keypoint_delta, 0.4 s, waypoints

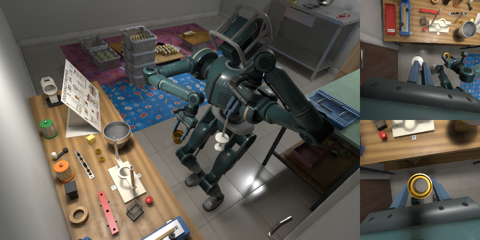R 62 838 795, -33 91 -24, -63 -2 78, 58. L 213 511 597, -32 94 -12, -39 -1 92, 9. Base. Camera 1790, 6 68 73, 100 -8 0

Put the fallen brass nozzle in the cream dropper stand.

R507489500467486495490490487 L500499500504500493497500509
